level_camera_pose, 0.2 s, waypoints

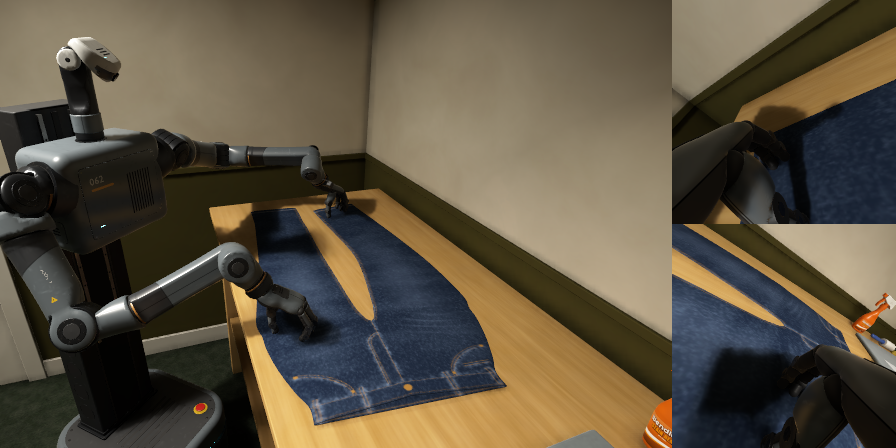R -91 649 807, 3 100 4, 100 -3 0, 55, tips 16 10 123, 27 81 125, 6 82 125, -15 75 121. L 16 646 1511, 5 100 0, -68 3 -73, 63, tips 17 -7 124, 27 -86 125, 6 -87 125, -16 -87 121. Camera 668, 1 42 91, 100 -2 0
R477662452503600504600497500055t500500500i500500500m500500500r500500500 L504662628505600500432503427063t500500500i500500500m500500500r500500500

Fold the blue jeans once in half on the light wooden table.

R477665452504600504600496499052t501503500m500499500
